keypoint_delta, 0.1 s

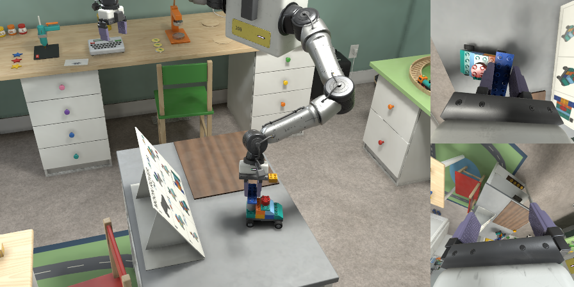R -396 769 1778, 3 99 -11, 52 8 85, 94. L 139 1072 1184, -2 92 -39, -100 0 5, 31. Base. Camera 1206, 1 59 81, 100 -1 0

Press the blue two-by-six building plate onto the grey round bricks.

L499505501531500498470500501 B500500500
